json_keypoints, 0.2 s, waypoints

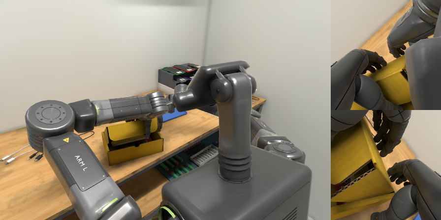R 601 -79 879, 13 12 -98, 72 67 18, 76, tips 15 2 124, 21 93 126, 4 92 125, -12 93 122, -27 90 109. L 547 -10 922, 18 1 -98, -98 -3 -18, 87, tips 15 4 124, 21 -98 125, 4 -98 125, -13 -98 122, -28 -98 105. Base. Camera -92 293 1384, 74 -49 -47, -54 -84 3
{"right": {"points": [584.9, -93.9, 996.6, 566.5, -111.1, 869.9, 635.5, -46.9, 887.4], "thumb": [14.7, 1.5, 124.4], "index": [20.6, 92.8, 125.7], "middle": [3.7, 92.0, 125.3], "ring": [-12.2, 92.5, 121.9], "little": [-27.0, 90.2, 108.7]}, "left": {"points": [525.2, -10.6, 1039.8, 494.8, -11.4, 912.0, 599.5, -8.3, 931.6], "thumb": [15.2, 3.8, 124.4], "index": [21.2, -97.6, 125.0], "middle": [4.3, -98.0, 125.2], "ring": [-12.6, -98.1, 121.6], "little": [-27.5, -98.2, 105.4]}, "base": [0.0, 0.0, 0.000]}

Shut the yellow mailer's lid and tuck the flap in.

{"right": {"points": [579.3, -99.6, 991.1, 568.0, -110.4, 863.0, 634.0, -47.0, 886.8], "thumb": [14.7, 1.6, 124.4], "index": [21.5, 90.1, 126.1], "middle": [3.7, 92.1, 125.3], "ring": [-12.2, 92.7, 121.9], "little": [-27.8, 93.7, 107.2]}, "left": {"points": [523.0, -9.0, 1036.9, 497.6, -10.1, 910.9, 588.1, -7.4, 926.1], "thumb": [14.8, -0.9, 125.2], "index": [21.2, -97.4, 125.1], "middle": [4.6, -95.3, 125.4], "ring": [-12.7, -97.6, 121.8]}}
